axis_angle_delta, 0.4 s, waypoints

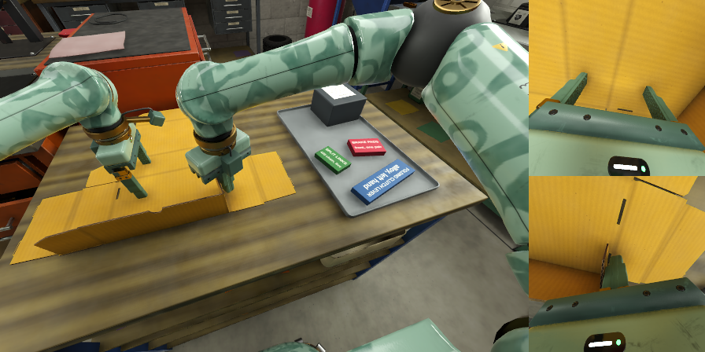R 497 -17 29, 0 0 -100, 49 -87 0, 0. L 596 175 15, 0 0 -100, -100 0 0, 100. Base. Head -16 50. Camera 217 -22 380, 62 -18 -76, -27 -96 0

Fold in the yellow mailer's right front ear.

right position: -1.9 5.1 -0.1; rotation: 0.01 0.00 -1.00 15.6
left position: -0.1 0.0 -1.5; rotation: 0.30 -0.68 -0.67 0.1; gripper: 10.0
base: 0.0 0.0 0.0
head: 0.1 0.1
